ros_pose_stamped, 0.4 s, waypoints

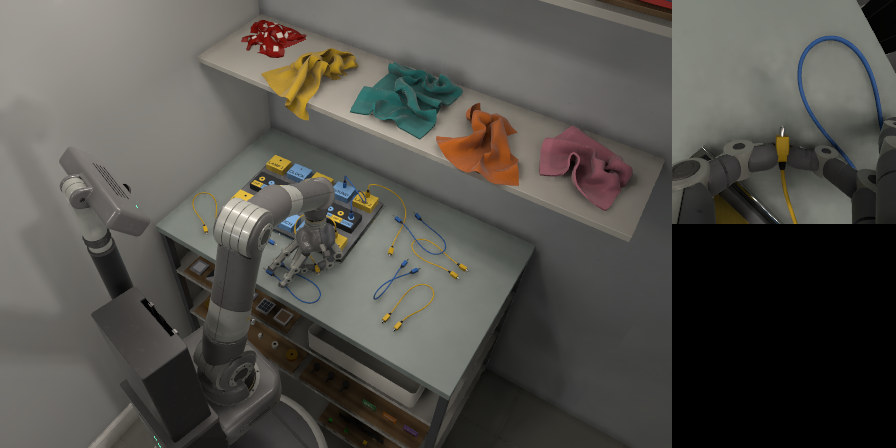R 457 117 4, -11 -10 -99, -90 44 6, 6, tips 0 -17 157, 30 108 170, 0 12 158, -30 126 155. Base. Camera -233 -691 1381, 46 48 -74, 73 -69 0
pose: {position: {x: 0.4572, y: 0.1168, z: 0.0044}, orientation: {x: 0.528, y: -0.846, z: 0.013, w: 0.073}}
gripper: {position: 0.0060}
thumb: {thumb_x: 0.0000, thumb_y: -0.0171, thumb_z: 0.1573}
index: {index_x: 0.0303, index_y: 0.1085, index_z: 0.1699}
middle: {middle_x: 0.0000, middle_y: 0.0122, middle_z: 0.1580}
ring: {ring_x: -0.0303, ring_y: 0.1261, ring_z: 0.1553}
base: {forward: 0.0000, left: 0.0000, turn_left: 0.000}

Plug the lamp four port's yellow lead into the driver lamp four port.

pose: {position: {x: 0.4578, y: 0.1158, z: 0.0029}, orientation: {x: 0.530, y: -0.845, z: 0.025, w: 0.069}}
gripper: {position: 0.0000}
thumb: {thumb_x: 0.0000, thumb_y: -0.0046, thumb_z: 0.1500}
index: {index_x: 0.0303, index_y: 0.1134, index_z: 0.1660}
middle: {middle_x: 0.0000, middle_y: -0.0008, middle_z: 0.1520}
ring: {ring_x: -0.0303, ring_y: 0.1235, ring_z: 0.1581}
base: {forward: 0.0001, left: 0.0000, turn_left: 0.000}
